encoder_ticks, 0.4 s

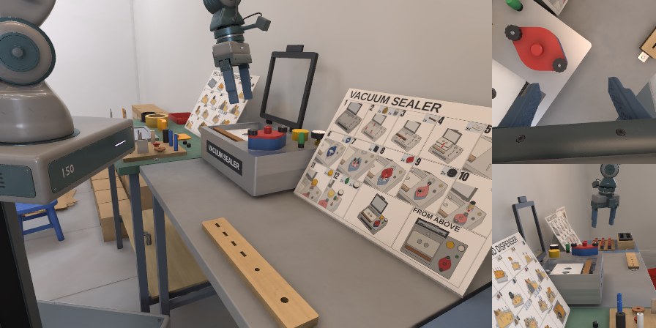R joints -38 15 -10 122 -12 34 53, 458 187 242, 23 -6 -97, -25 -97 0, 80. Torso joints 499. Camera 560 -583 337, -10 94 -32, 99 12 3
1611,2216,1940,3433,1909,2440,2655,80,499

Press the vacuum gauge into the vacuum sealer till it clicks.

1600,2180,1935,3492,1892,2425,2677,80,499
